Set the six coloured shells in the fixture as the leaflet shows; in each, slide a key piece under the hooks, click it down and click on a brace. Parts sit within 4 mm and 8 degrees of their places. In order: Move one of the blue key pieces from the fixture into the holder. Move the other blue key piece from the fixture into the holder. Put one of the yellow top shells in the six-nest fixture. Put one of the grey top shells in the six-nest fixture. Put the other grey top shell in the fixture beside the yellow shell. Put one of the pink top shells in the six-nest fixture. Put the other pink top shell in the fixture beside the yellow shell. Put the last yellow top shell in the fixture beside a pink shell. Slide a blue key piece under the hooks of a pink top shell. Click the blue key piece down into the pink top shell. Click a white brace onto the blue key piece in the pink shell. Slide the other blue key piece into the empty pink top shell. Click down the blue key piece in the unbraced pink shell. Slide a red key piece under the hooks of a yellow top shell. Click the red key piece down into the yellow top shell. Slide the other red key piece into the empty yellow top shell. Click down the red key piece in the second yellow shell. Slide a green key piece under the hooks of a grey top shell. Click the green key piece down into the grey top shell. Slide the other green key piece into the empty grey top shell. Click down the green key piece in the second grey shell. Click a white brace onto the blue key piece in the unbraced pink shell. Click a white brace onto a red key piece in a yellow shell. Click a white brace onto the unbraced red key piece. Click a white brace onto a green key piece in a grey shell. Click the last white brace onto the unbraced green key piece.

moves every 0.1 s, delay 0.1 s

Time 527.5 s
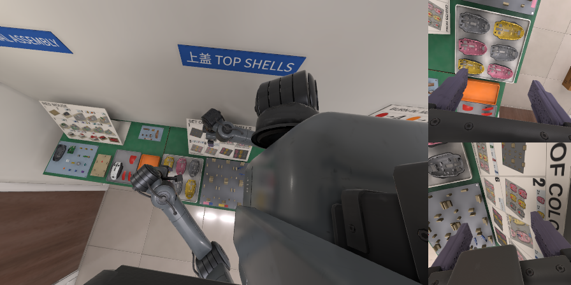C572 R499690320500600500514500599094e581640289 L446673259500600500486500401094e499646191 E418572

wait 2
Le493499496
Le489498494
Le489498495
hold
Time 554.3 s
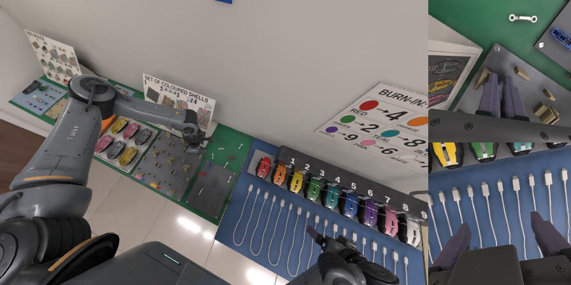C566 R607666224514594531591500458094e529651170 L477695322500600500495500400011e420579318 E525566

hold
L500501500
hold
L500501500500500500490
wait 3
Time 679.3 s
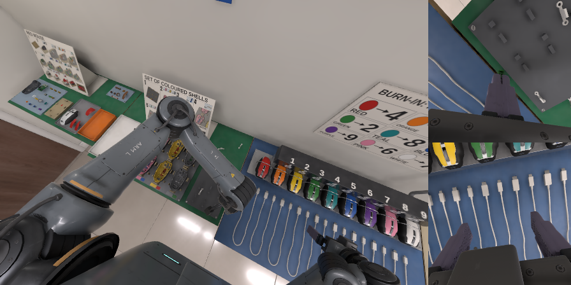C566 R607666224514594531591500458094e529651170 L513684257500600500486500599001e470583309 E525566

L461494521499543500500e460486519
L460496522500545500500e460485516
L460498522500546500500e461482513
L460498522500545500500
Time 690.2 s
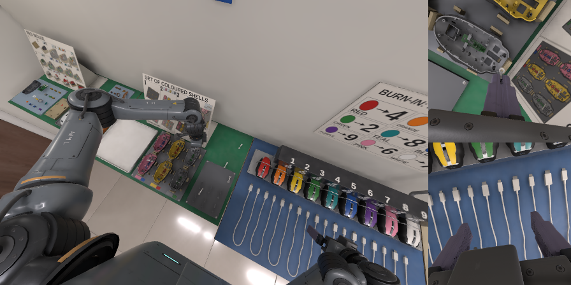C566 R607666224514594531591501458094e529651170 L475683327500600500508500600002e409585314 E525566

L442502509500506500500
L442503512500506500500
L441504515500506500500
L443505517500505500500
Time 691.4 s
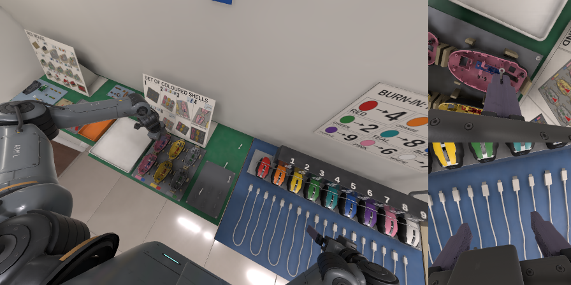C566 R607666224514594531591500458094e529651170 L428690340500600500524500597002e380581300 E525566

hold
hold
L500500501500499500500
L500501501500498500500
hold
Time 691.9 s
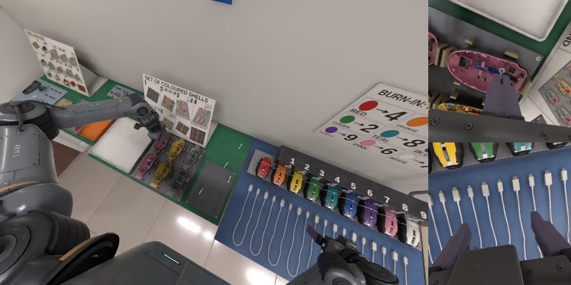C566 R607666224514594531591500458094e529651170 L428690340500600500523500597002e380581300 E525566

L500502500
L500503500
L500504500
L500503500
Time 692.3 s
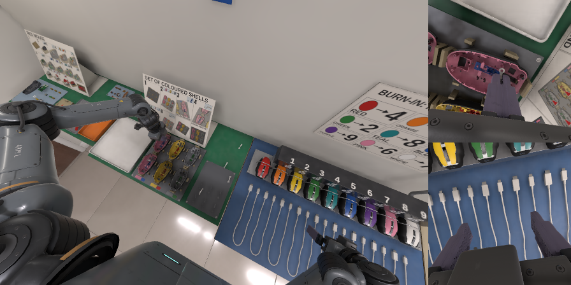C566 R607666224514594531591500458094e529651170 L428691340500600500522500597002e380581300 E525566

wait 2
L500500500
L500498500
L501497500
hold
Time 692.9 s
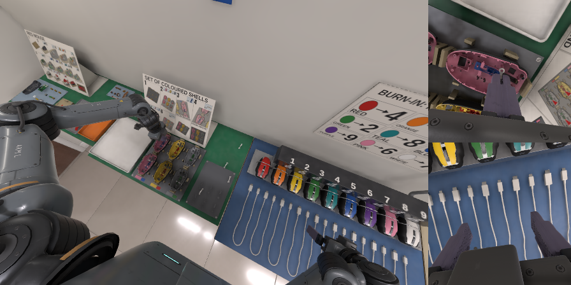C566 R607666224514594531591500458094e529651170 L428690340500600500522500597002e380581300 E525566

L500500501
L500502500
L500504500
L500504500
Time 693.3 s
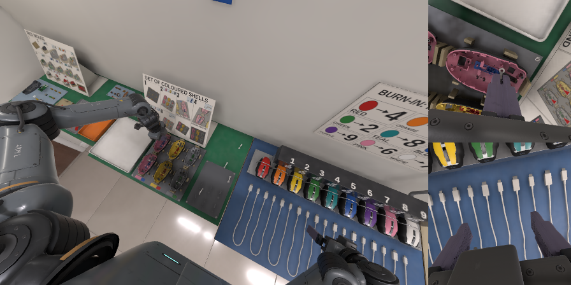C566 R607666224514594531591500458094e529651170 L428691340500600500522500597002e380581300 E525566

L500503500
hold
hold
hold
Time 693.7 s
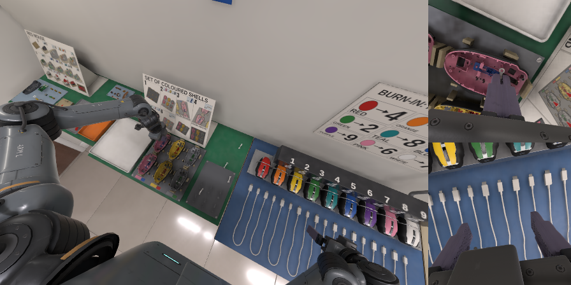C566 R607666224514594531591500458094e529651170 L428692340500600500522500597002e381582300 E525566

L500503500
L500505500
L500506499
L500508499
hold
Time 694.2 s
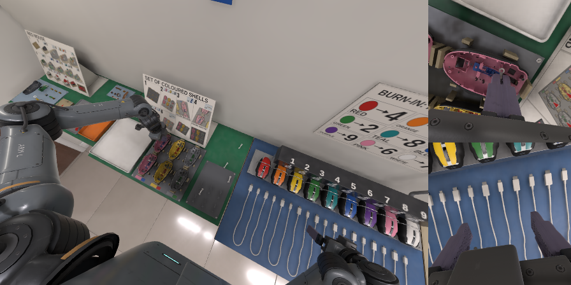C566 R607666224514594531591500458094e529651170 L428692340500600500522500597002e381582300 E525566

hold
L500504499
L500500499
hold
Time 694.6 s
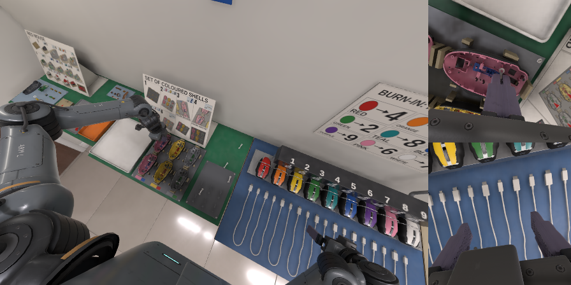C566 R607666224514594531591500458094e529651170 L428692340500600500522500597002e381582300 E525566

hold
hold
L500500500500500500522
hold
hold
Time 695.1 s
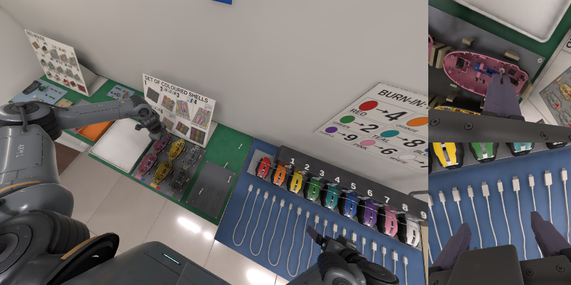C566 R607666224514594531591500458094e529651170 L428692340500600500522500597002e381582300 E525566

hold
hold
hold
hold
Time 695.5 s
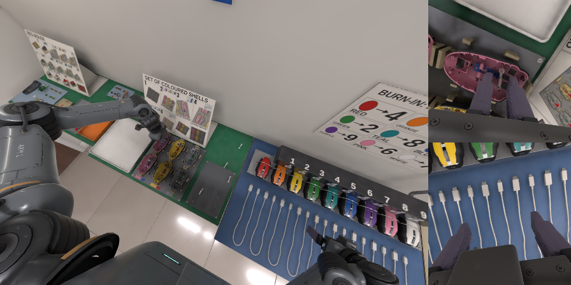C566 R607666224514594531591500458094e529651170 L428692340500600500522500597024e381582300 E525566

hold
L500496500
L500489500
L508487497500497500500
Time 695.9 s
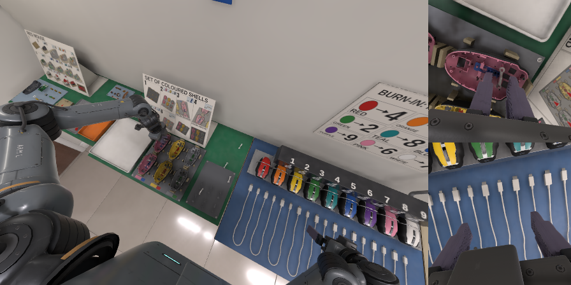C566 R607666224514594531591500458094e529651170 L428691340500600500522500597024e380582300 E525566

L522491492500492500500
L537495487499487500500
L548496483499483500500e523504516
L552495481500481501500
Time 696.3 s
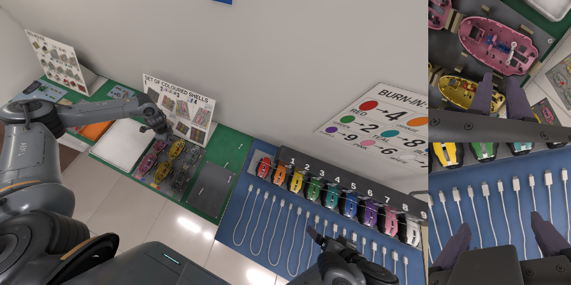C566 R607666224514594531591500458094e529651170 L440687336500600500507500600024e383582302 E525566

L553495481500480501500
L554497481500480500500
L554499480500480500500
L553499480500480500500e541510514
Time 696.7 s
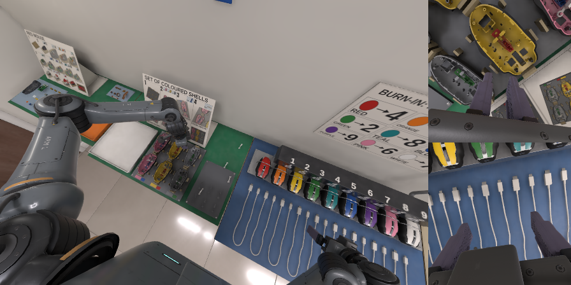C566 R607666224514594531591500458094e529651170 L463685327500600500477500597024e397585310 E525566

L553500481500480500500e545507513
L553501481500481500500e549502512
L554502481500481500500e551502509
L553503481500480500500e553500506
